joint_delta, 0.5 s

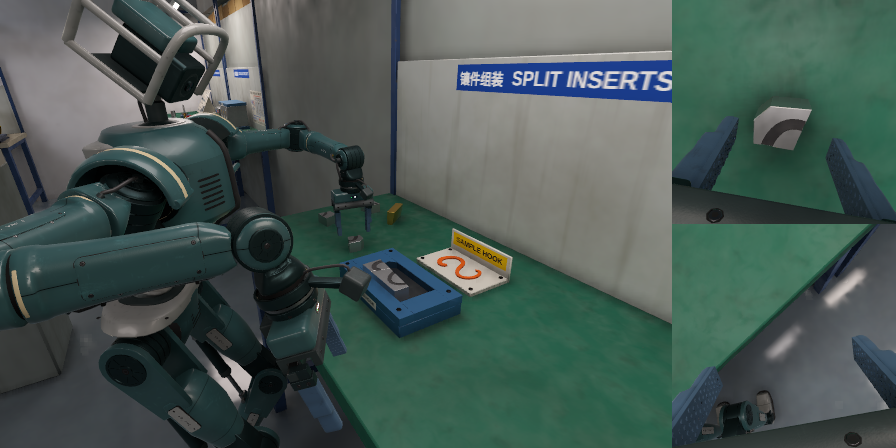R joints 59 102 -57 125 -94 71 31, 363 -435 149, 33 -3 -94, -8 -100 0, 108. L joints 83 51 -90 112 -97 87 -18, 425 208 65, 1 1 -100, -98 -20 -1, 74. Torso joints 393. Base. Camera 377 -794 514, 0 92 -39, 100 -2 -5

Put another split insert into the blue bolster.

R500500500500500499499500 L472504487482473471481486 B500500500
